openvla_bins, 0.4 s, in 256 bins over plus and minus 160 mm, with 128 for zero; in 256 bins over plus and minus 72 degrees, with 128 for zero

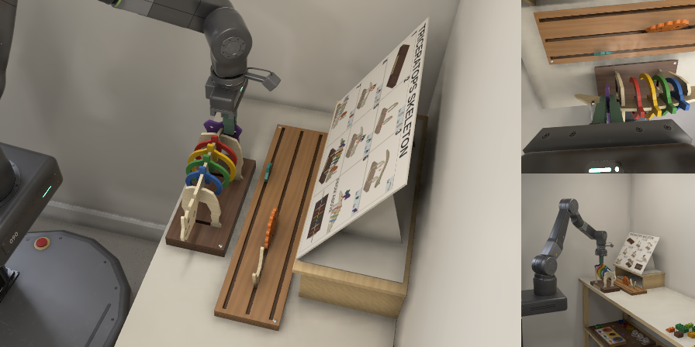R -63 -98 1288, -2 67 74, -25 72 -65, 5. Camera 1072, 0 -65 -76

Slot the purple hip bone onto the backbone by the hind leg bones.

128 125 125 128 128 128 38
